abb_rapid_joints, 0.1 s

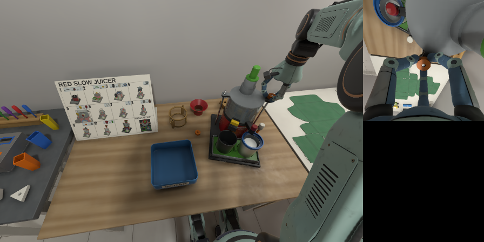R joints 29 16 81 6 74 -9, 448 -231 254, 0 1 -100, 94 -35 0, 23, tips 0 -19 146, 18 8 146, -17 10 146. Torso joints 160. Base. Head -8 51. Camera 57 200 644, 62 -9 -78, -14 -99 0
MoveAbsJ [28.7,15.6,80.9,5.9,73.8,-9.4], vmax, fine, tool0;
g_MoveTo 22.9;
Set_thumb [0.0,-18.7,145.7];
Set_index [18.1,7.7,146.1];
Set_middle [-17.1,10.2,146.2];
Set_torso [159.7];
Set_base [0.0,0.0,0.0];
Set_head [-8.0,51.0];

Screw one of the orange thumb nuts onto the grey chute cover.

MoveAbsJ [28.8,15.6,80.8,5.9,73.9,1.4], vmax, fine, tool0;
g_MoveTo 9.2;
Set_thumb [0.0,-17.7,145.2];
Set_index [16.2,7.0,145.1];
Set_middle [-15.1,9.3,145.2];
Set_base [0.1,-0.1,0.0];
Set_head [-7.8,51.0];
